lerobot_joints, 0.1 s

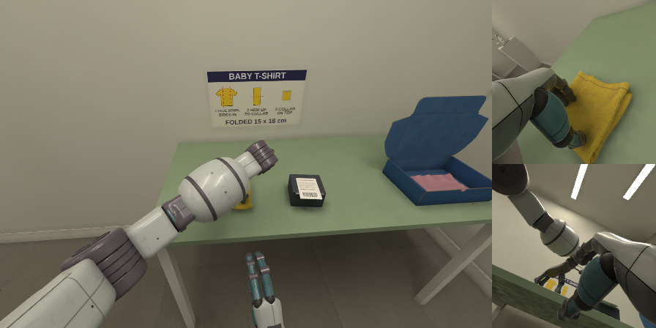R joints 23 33 -50 108 -125 -61 131, 547 -55 784, 98 17 -4, 4 0 100, 105, tips 21 -5 153, 30 121 155, 5 120 154. L joints 87 8 -62 75 16 -114 104, 838 -7 811, 0 1 -100, -50 -86 -1, 70, tips 21 -13 153, 30 -103 155, 6 -103 155. Torso joints 413. Base. Head -5 35. Camera 232 -8 1382, 82 -7 -57, -9 -100 0
{"right_j1.pos": 23.5, "right_j2.pos": 32.5, "right_j3.pos": -49.5, "right_j4.pos": 108.0, "right_j5.pos": -124.7, "right_j6.pos": -60.9, "right_j7.pos": 131.1, "right_grip.pos": 88, "right_thumb_x.pos": 21.1, "right_thumb_y.pos": -4.9, "right_thumb_z.pos": 153.4, "right_index_x.pos": 29.9, "right_index_y.pos": 121.0, "right_index_z.pos": 155.0, "right_middle_x.pos": 5.4, "right_middle_y.pos": 120.4, "right_middle_z.pos": 154.2, "left_j1.pos": 86.7, "left_j2.pos": 8.0, "left_j3.pos": -61.8, "left_j4.pos": 75.4, "left_j5.pos": 15.6, "left_j6.pos": -113.8, "left_j7.pos": 103.9, "left_grip.pos": 59, "left_thumb_x.pos": 21.5, "left_thumb_y.pos": -12.5, "left_thumb_z.pos": 153.0, "left_index_x.pos": 30.4, "left_index_y.pos": -103.3, "left_index_z.pos": 154.6, "left_middle_x.pos": 5.8, "left_middle_y.pos": -102.8, "left_middle_z.pos": 154.5, "t1.pos": 412.6, "forward.pos": 0.0, "left.pos": 0.0, "turn_left.pos": 0.0, "pan.pos": -5.0, "tilt.pos": 34.9}

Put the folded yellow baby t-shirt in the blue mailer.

{"right_j1.pos": 23.5, "right_j2.pos": 32.5, "right_j3.pos": -49.5, "right_j4.pos": 107.9, "right_j5.pos": -124.6, "right_j6.pos": -60.9, "right_j7.pos": 131.1, "right_grip.pos": 88, "right_thumb_x.pos": 21.8, "right_thumb_y.pos": -5.1, "right_thumb_z.pos": 153.4, "right_index_x.pos": 29.9, "right_index_y.pos": 120.9, "right_index_z.pos": 155.0, "right_middle_x.pos": 5.5, "right_middle_y.pos": 120.6, "right_middle_z.pos": 154.2, "left_j1.pos": 86.7, "left_j2.pos": 8.2, "left_j3.pos": -62.0, "left_j4.pos": 75.6, "left_j5.pos": 15.7, "left_j6.pos": -113.5, "left_j7.pos": 103.6, "left_grip.pos": 58, "left_thumb_x.pos": 21.4, "left_thumb_y.pos": -13.3, "left_thumb_z.pos": 153.5, "left_index_x.pos": 29.4, "left_index_y.pos": -103.3, "left_index_z.pos": 154.6, "left_middle_x.pos": 5.8, "left_middle_y.pos": -102.9, "left_middle_z.pos": 154.6, "t1.pos": 412.5, "forward.pos": -0.1, "left.pos": 0.0, "turn_left.pos": 0.0, "pan.pos": -5.1, "tilt.pos": 34.9}
